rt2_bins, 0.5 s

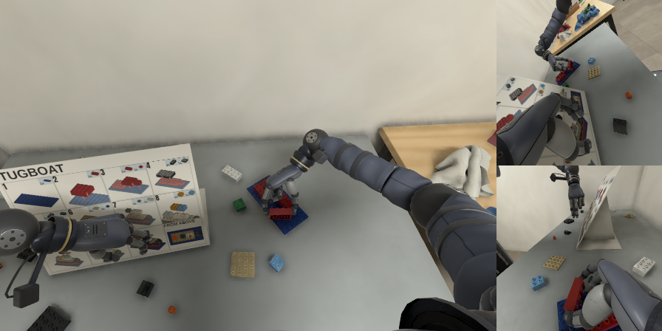R 415 -140 50, -66 7 -75, 11 99 -1, 40, tips 16 7 124, 15 81 125, 6 45 63, -10 42 56, -22 41 51. L 329 242 113, 0 0 -100, -26 96 0, 43, tips 15 -17 124, 24 -75 125, 6 -76 126, -10 -40 66, -21 -39 60. Base. Camera 124 -10 665, 60 -8 -79, -13 -99 0

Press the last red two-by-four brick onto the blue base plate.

0 156 122 152 122 73 102 188 128 128 128 128 128 128 128 128 128 128 129 127 128 128 128 128 128 128 128 128 128 140 128 128 128 128 128 128 128 128 128 128 128 128 128 128 128 128 128 128
